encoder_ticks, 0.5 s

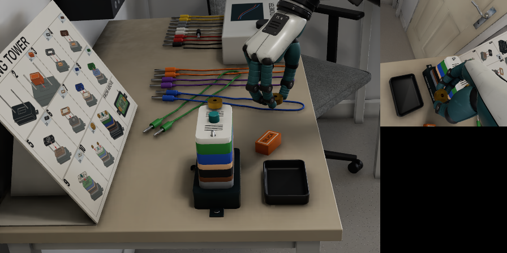R joints 14 39 115 56 -86 -15, 463 -315 1008, 0 0 -100, 82 58 0, 18, tips 15 31 123, 24 64 125, 6 64 124, -10 43 56, -22 42 51. Torso joints 424. Base. Camera 599 524 1441, 1 -87 -50, -100 3 -8
2203,2491,3352,2687,1067,1879,18,15,31,123,24,64,125,6,64,124,-10,43,56,-22,42,51,424,0,0,2048

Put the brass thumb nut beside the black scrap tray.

1907,2565,3421,2475,1332,2180,3,18,46,119,22,55,122,6,58,122,-10,43,56,-22,42,50,424,0,0,2048
